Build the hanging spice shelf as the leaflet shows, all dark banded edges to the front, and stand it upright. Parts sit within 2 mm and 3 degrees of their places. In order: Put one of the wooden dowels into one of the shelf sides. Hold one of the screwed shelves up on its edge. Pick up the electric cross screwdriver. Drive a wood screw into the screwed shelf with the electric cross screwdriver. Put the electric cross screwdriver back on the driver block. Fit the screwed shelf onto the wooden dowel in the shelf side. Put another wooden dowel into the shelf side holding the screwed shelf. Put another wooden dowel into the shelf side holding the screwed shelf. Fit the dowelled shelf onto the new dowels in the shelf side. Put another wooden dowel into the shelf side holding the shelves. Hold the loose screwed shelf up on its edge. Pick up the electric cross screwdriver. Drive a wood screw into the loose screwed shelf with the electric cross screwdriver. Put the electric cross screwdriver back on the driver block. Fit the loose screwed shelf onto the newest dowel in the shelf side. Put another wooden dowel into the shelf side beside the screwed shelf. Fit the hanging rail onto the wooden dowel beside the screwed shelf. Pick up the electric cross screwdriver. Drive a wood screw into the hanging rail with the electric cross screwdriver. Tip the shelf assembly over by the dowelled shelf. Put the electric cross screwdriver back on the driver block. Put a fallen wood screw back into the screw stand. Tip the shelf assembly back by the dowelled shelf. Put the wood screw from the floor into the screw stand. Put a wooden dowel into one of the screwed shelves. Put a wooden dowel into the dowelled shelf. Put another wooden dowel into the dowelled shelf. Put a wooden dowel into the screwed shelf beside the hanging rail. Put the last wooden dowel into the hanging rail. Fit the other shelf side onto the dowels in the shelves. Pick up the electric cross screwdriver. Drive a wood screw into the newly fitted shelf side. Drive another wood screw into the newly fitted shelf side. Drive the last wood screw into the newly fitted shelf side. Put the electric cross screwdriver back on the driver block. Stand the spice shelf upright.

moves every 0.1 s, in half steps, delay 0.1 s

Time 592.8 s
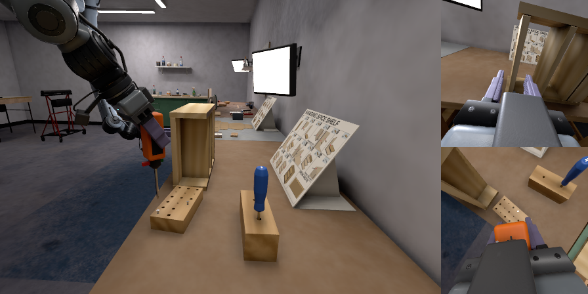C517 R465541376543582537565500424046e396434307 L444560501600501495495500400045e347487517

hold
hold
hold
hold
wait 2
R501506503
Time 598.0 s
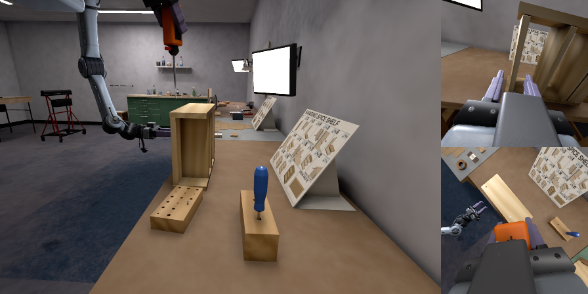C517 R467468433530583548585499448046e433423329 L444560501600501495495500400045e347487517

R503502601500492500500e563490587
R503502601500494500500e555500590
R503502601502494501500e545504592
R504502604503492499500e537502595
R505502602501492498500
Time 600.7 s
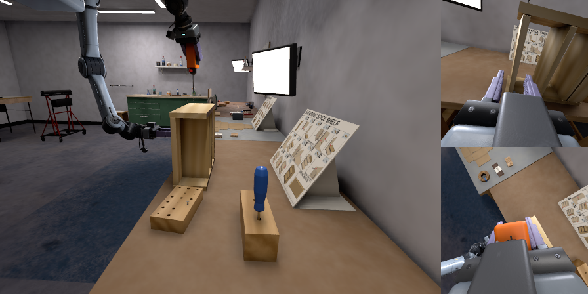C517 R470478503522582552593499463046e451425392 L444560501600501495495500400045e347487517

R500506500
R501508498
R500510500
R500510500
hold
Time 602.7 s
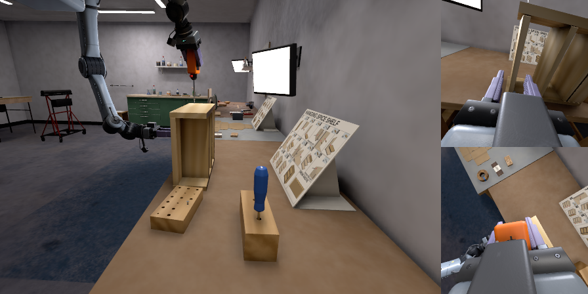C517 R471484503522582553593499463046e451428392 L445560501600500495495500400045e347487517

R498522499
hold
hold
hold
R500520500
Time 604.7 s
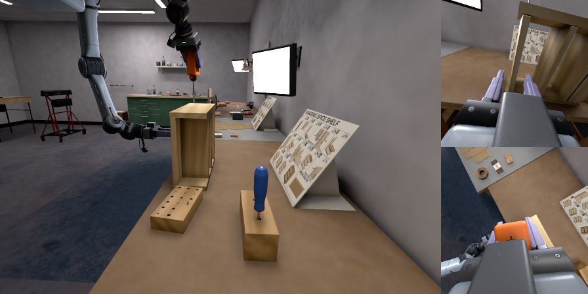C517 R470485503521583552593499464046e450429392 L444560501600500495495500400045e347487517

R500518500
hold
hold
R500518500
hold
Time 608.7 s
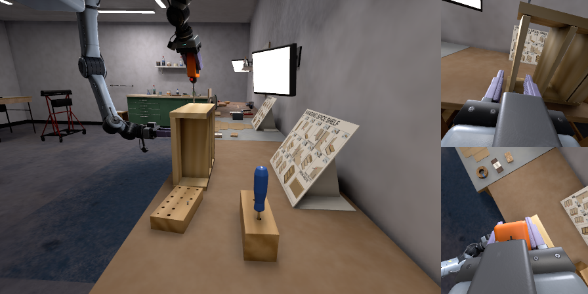C517 R470487503521583552593499464046e450430392 L444560501600500495495500400045e347487517

hold
R500524500
hold
R500524500
hold
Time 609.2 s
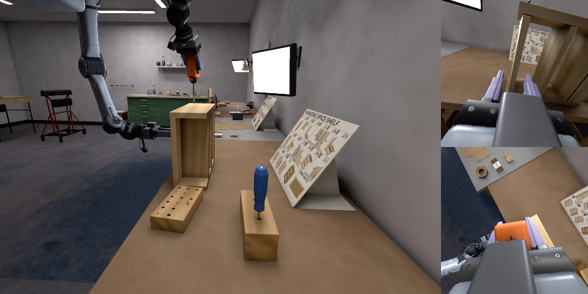C517 R470488503521583552593499464046e450430393 L444560501600500495495500400045e347487517

R500524500
hold
R500524500
hold
R501524498
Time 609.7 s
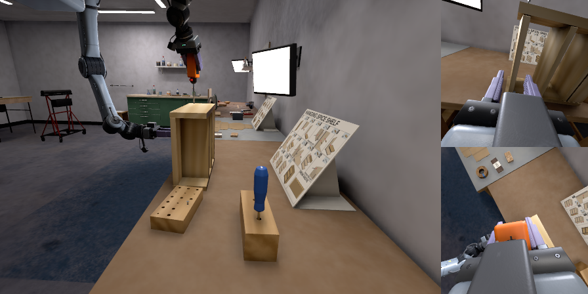C517 R470488503521583552593499464046e450430393 L444560501600500495495500400045e347487517

hold
R500524500
R500524500
hold
hold
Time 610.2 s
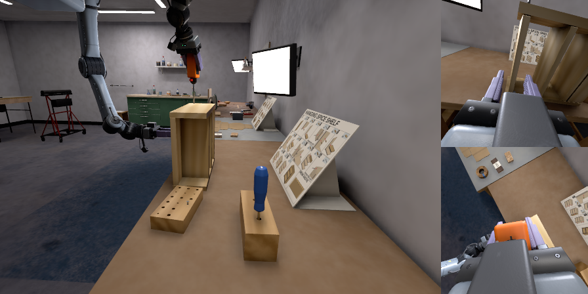C517 R470488503521583552593499464046e450430392 L444560501600500495495500400045e347487517

R500524500
hold
R500526500
hold
hold
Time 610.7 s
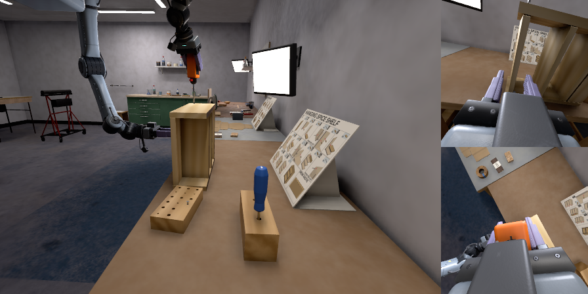C517 R470488503521583552593499464046e450430393 L445560501600500495495500400045e347487517

hold
hold
hold
hold
R501526498
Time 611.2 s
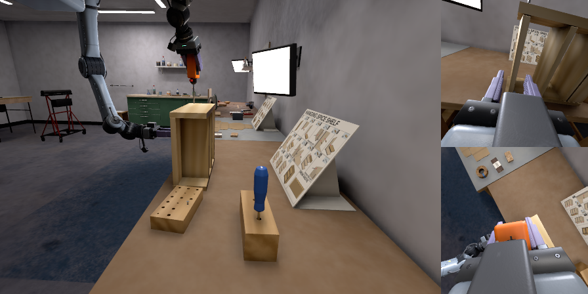C517 R470488503521583552593499464046e450430393 L445560501600500495495500400045e347487517

hold
hold
hold
hold
R500526500
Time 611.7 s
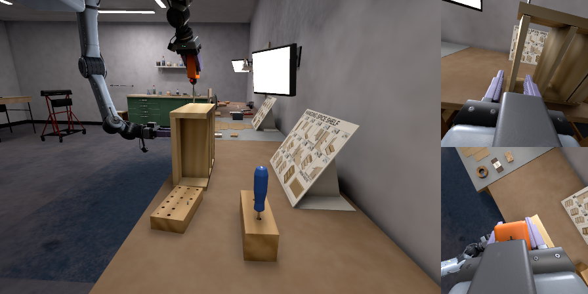C517 R470489503521583552593499464046e450430392 L444560501600500495495500400045e347487517

R500528500
hold
hold
R501528498
hold
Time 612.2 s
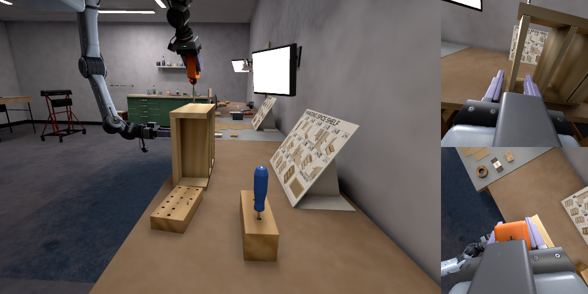C517 R470489503521583552593499464046e450430392 L445560501600500495495500400045e347487517

hold
R500528500
hold
hold
R501530498
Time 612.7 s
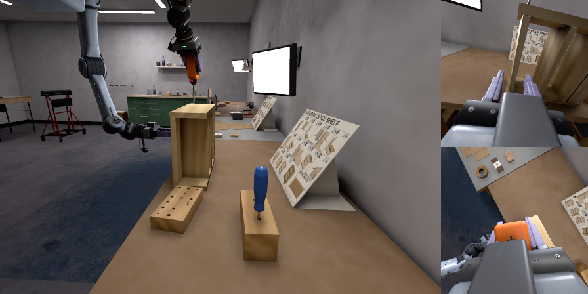C517 R470489503520583552594499465046e450431392 L445560501600500495495500400045e347487517

hold
hold
hold
hold
hold
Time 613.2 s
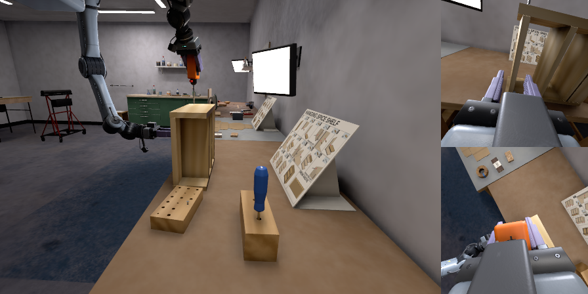C517 R470489503520583552594499465046e450431392 L445560501600500495495500400045e347487517

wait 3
R500520500
R501512498
R501502498
R500490500
R501466498e507478499
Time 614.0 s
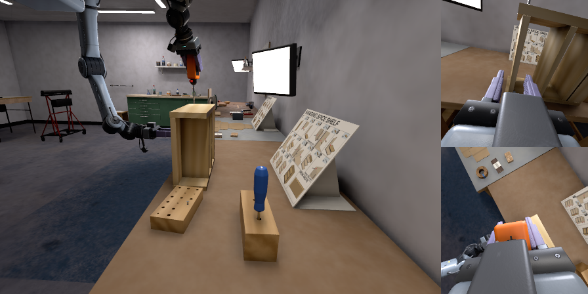C517 R470489503521582553593499463046e450431392 L444560501600501495495500400045e347487517

R502444490500502500500e511466494
R506448459500504500500e511474463
R507466424500506500500
R508484402500506500500
R511494397500506500500
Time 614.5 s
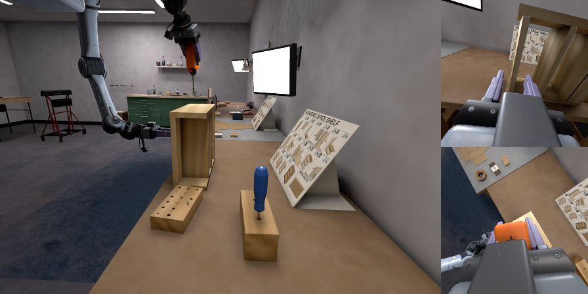C517 R471478491524582552591499460046e452426378 L444560501600501495495500400045e347487517

R510498394499508502500
R511498392499508502500e482498401
R513498393500508500500e476494400
R511498392500508500500e469494401
R510498394500508500500e463494405
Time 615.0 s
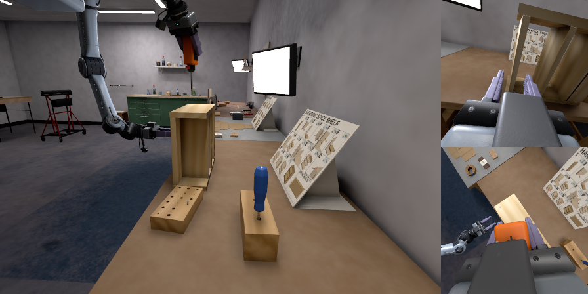C517 R474477462528582550588499453046e446426351 L444560501600501495495500400045e347487517

R512498395500508500500e457492409
R512496395499508502500e452486409
R511496392499508502500
R511500392500508500500
R509508396500508500500
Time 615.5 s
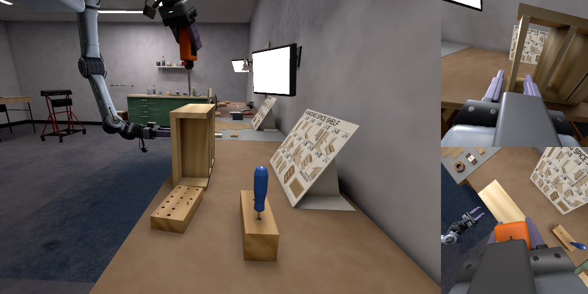C517 R477477432531582548584500446046e431423327 L444560501600501495495500400045e347487517

R512520399500508500500
R512536404500510500500
R509558414500512500500
R507574428500514500500
R507588443498514499500
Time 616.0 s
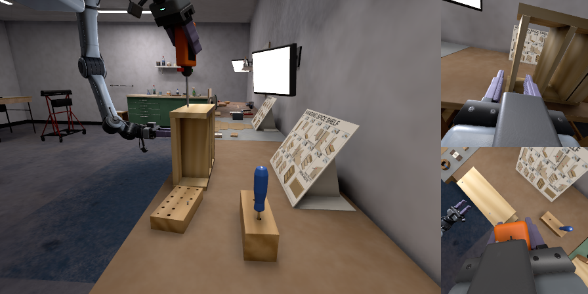C517 R479487406535582545579500438046e414423312 L444560501600501495495500400045e347487517

R507594457498512499500e477518492
R506598463500512500500
R505598465500512500500
R504600469500512500500
R504600469500512500500
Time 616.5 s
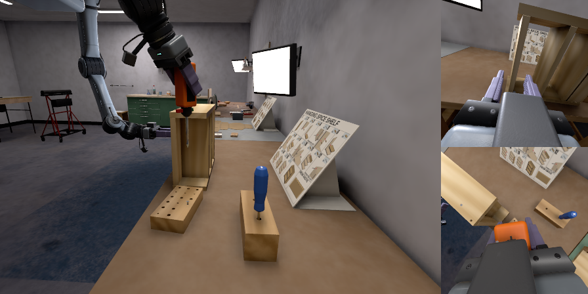C517 R481514395540583540571499430046e409431312 L444560501600501495495500400045e347487517

R503596470500512500500
R503590475500510500500
R503582484500506500500e508534521
R502570490500504500500e510528520
R502540496
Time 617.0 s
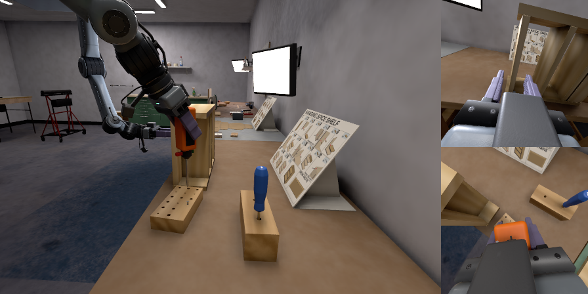C517 R482539388543583536565499424046e409440316 L444560501600501495495500400045e347487517

R498512499
hold
hold
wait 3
R502506501
R502514501
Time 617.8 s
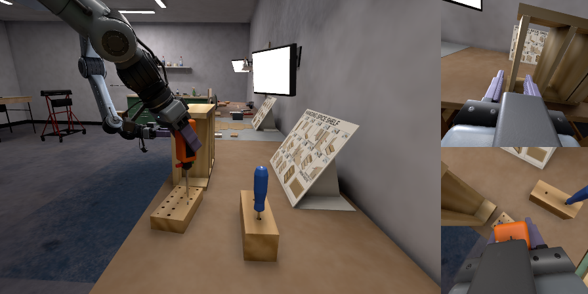C517 R482543388544583536564499423046e409442317 L444560501600501495495500400045e347487517

R499516502
R498512499
R498510499
R499512497
hold
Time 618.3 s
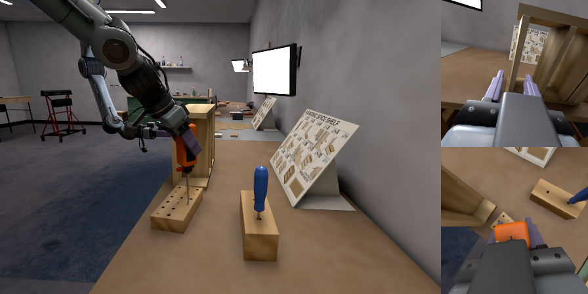C517 R482545388543582536564500424046e410443318 L444560501600501495495500400045e347487517

hold
hold
R494512499
hold
hold
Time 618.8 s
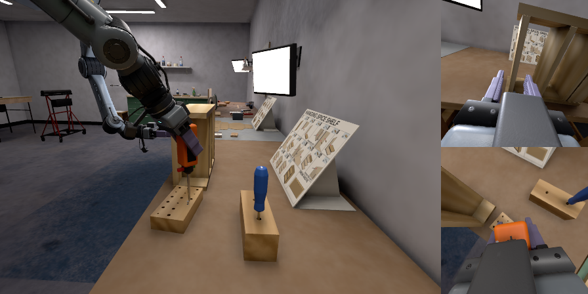C517 R483546388544582536564499423046e410443318 L444560501600500495495500400045e347487517

hold
hold
R498494504
R501484503
R501474503
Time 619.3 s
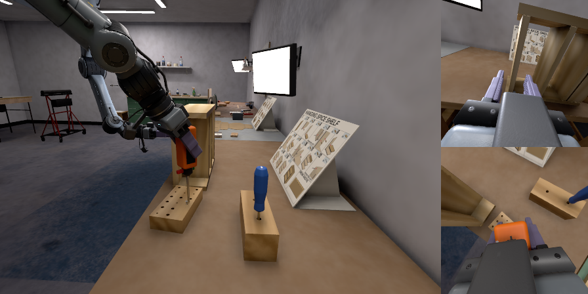C517 R482546388544582535564499424046e410443318 L444560501600501495495500400045e347487517

R502468501
R503458499
R503452499
R501450498
R501454498
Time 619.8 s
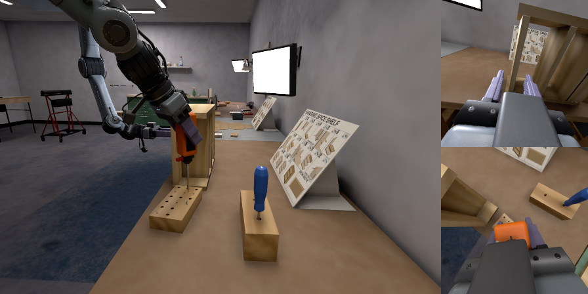C517 R482536388544583536564499423046e408438314 L444560501600501495495500400045e347487517

R500470500
R500490500
hold
hold
R497516501
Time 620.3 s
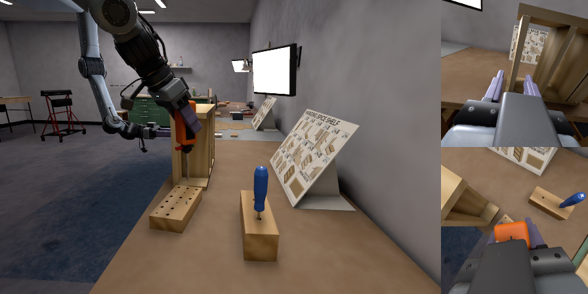C517 R482531388543583536564499423046e408436313 L444560501600501495495500400045e347487517

R495534502
R493542501
R494538499
R496532500e507512510
R497526501
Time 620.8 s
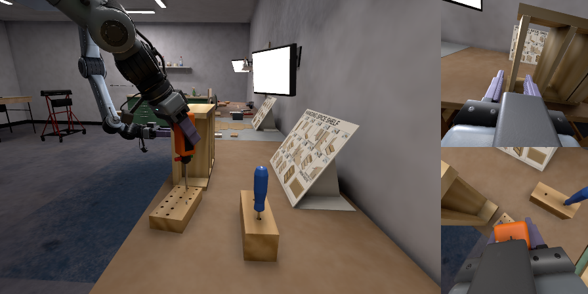C517 R481540388543583536564499424046e409441316 L444560501600501495495500400045e347487517

R500516500
R498512499
hold
hold
R501498498
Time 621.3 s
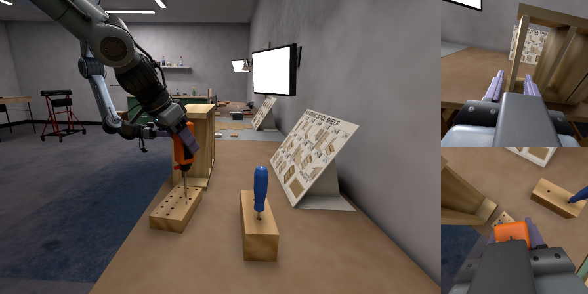C517 R480544388543583536564499423046e409442317 L444560501600501495495500400045e347488517

hold
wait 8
R501506498
R501512498
R499512497
R498510499
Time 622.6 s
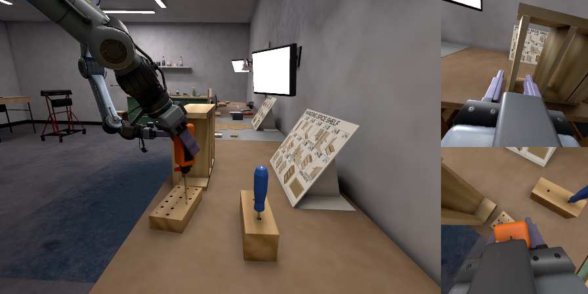C517 R481546388544583536564499423046e409443318 L444560501600501495495500400045e347488517

R498510499
hold
hold
hold
hold
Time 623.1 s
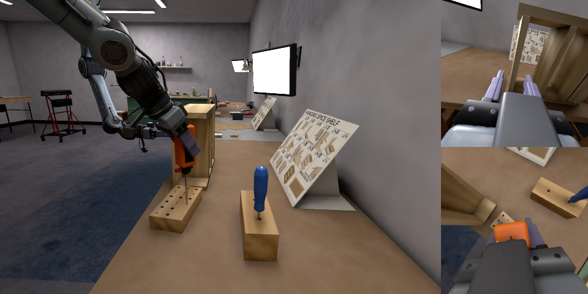C517 R481546388543583536564500424046e409443318 L444560501600500495495500400045e347488517

hold
hold
hold
R497500501
R499492502
